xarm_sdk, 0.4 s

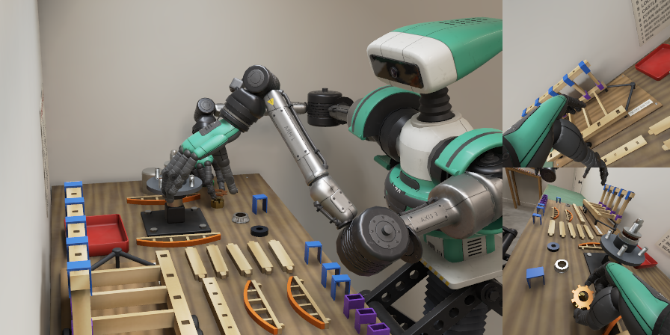R 442 -402 904, -27 21 -94, 55 84 3, 30, tips 15 16 124, 15 77 126, 6 45 63, -10 43 56, -22 42 51. L 583 110 1094, 0 0 -100, -100 0 0, 96, tips 15 12 123, 21 -106 124, 4 -106 125, -13 -107 122, -28 -104 102. Base. Camera 819 1328 1541, -25 -92 -31, -97 25 2
right.set_servo_cartesian([442.1, -402.2, 903.6, 178.3, -19.7, 147.4])
right.set_gripper_position(264)
right.move_thumb(15.0, 16.2, 124.3)
right.move_index(14.6, 77.2, 125.5)
right.move_middle(6.4, 44.9, 62.8)
right.move_ring(-9.8, 43.0, 55.7)
right.move_little(-21.8, 41.7, 50.8)
left.set_servo_cartesian([583.3, 109.8, 1094.5, 179.9, 0.0, -89.9])
left.set_gripper_position(850)
left.move_thumb(15.1, 12.0, 123.1)
left.move_index(21.1, -105.7, 124.2)
left.move_middle(4.0, -106.2, 125.3)
left.move_ring(-12.5, -106.9, 121.5)
left.move_little(-28.1, -104.4, 102.2)
base.move(0.0, 0.0, 0.0)

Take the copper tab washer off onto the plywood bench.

right.set_servo_cartesian([442.1, -401.7, 883.7, 178.3, -19.6, 147.4])
right.set_gripper_position(132)
right.move_thumb(15.2, 27.8, 122.3)
right.move_index(15.9, 64.6, 123.7)
right.move_middle(6.5, 45.0, 62.8)
right.move_ring(-9.9, 43.3, 55.5)
right.move_little(-21.1, 40.8, 51.5)
left.set_servo_cartesian([583.2, 110.0, 1094.5, 179.9, 0.0, -89.9])
base.move(-0.2, 0.1, 0.0)
